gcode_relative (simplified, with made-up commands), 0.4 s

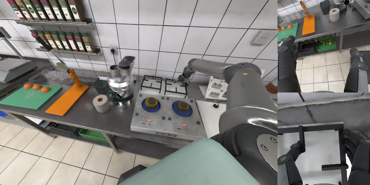R 616 -701 889, 36 -32 -88, -61 -79 4, 96, tips 0 -57 145, 23 53 147, 0 56 147, -23 54 146. L 279 476 1160, 73 -46 -51, -65 -70 -30, 126, tips 0 76 145, 23 -74 147, 0 -74 147, -23 -74 147. Base. Head -24 45. Camera 126 -33 1473, 65 -28 -71, -40 -92 0

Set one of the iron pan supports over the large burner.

T1 G91 G1 X0.1 Y-0.6 Z6.5 A0.1 B0.3 C0.1 S78.7
T1 M100 (thumb) 0.0 15.3 -4.3
T1 M100 (index) 0.0 -10.7 -1.6
T1 M100 (middle) 0.0 -10.2 -1.7
T1 M100 (ring) 0.0 -10.8 -1.6
